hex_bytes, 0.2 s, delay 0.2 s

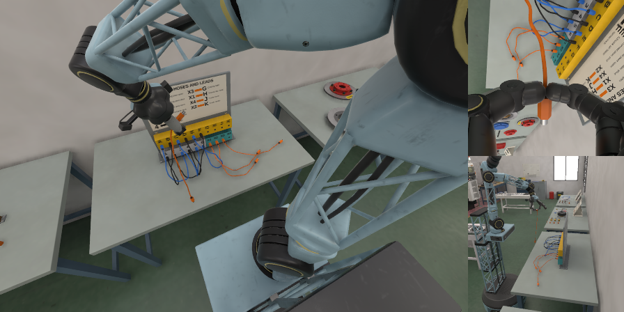R -196 394 457, 14 89 43, -67 -23 70, 0, tips 0 -13 159, 30 102 173, 0 9 161, -30 102 173. Base. Camera 914, 0 78 62, 100 0 0

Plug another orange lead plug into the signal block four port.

800800800800800800FFF8007C08278007DE81280086684D8007E7809800800800
